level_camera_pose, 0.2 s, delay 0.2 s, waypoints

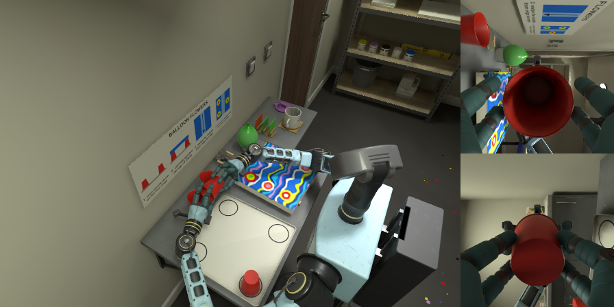R -56 890 712, -68 1 -73, 1 100 0, 40, tips 18 -28 130, 19 28 131, -19 30 131, -19 -29 131. L -92 890 662, 28 0 96, 0 -100 0, 76, tips 19 46 131, 19 -46 131, -19 -46 131, -19 46 131. Base. Camera 1095, 0 71 70, 100 1 0
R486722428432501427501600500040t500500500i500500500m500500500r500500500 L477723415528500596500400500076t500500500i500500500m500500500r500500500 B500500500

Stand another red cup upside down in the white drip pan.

R491726432435529430516596525025t500501500i500496499m500493499r500506499 L471723400528500596500400501057t500490500i500513500m500513500r500488500
